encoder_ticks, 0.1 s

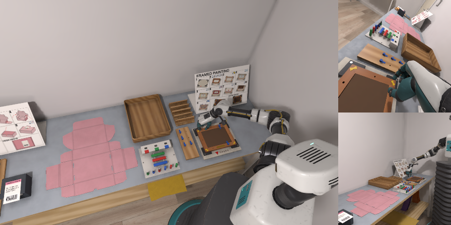R joints -20 64 93 91 -47 -45, 327 -471 76, -9 4 -100, 83 56 -5, 13, tips 15 27 124, 15 67 125, 7 44 74, -10 40 66, -21 39 60. Torso joints 450. Base. Camera 256 311 1292, 22 -53 -82, -89 -46 6
1822,2772,3106,3086,1517,1538,13,15,27,124,15,67,125,7,44,74,-10,40,66,-21,39,60,450,0,0,2048

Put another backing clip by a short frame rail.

1839,2686,3188,2921,1497,1697,14,15,27,124,15,67,126,6,44,75,-10,40,66,-21,39,60,450,0,0,2048
